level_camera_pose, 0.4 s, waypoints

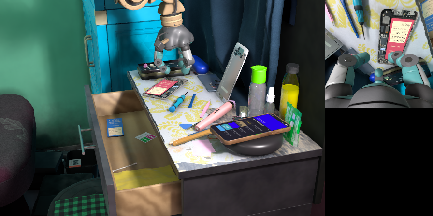R 33 406 1158, 11 99 -1, -59 7 81, 45, tips 0 -33 120, 28 16 119, -28 16 120. Camera 1224, -1 42 91, 100 3 0
R508601539511599499441507581045t500500500i500500500m500500500

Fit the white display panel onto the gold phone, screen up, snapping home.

R511600537517599501441509580048t500497500i502501500m497501500
